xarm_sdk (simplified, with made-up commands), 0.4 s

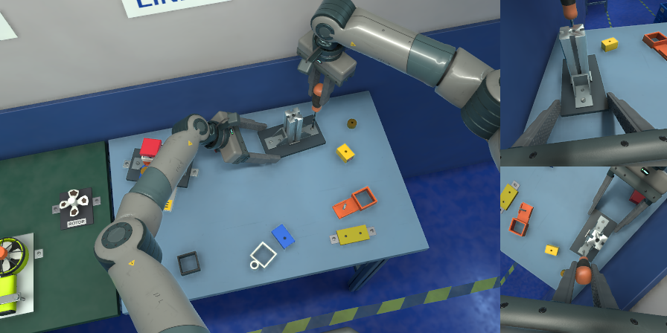R 749 -62 184, 0 0 -100, 86 51 0, 27. L 735 67 19, 8 -74 -67, -99 -11 0, 94. Base. Camera 154 213 1123, 43 -7 -90, -22 -98 -3
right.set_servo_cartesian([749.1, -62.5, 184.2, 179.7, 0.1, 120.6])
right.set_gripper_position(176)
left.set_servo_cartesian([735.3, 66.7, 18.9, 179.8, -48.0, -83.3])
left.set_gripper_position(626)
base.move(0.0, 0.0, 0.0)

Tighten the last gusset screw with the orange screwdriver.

right.set_servo_cartesian([749.2, -63.8, 184.1, 179.8, 0.0, 179.2])
right.set_gripper_position(110)
left.set_servo_cartesian([735.3, 66.7, 18.5, 179.8, -47.9, -83.3])
left.set_gripper_position(584)
base.move(0.0, -0.1, 0.0)
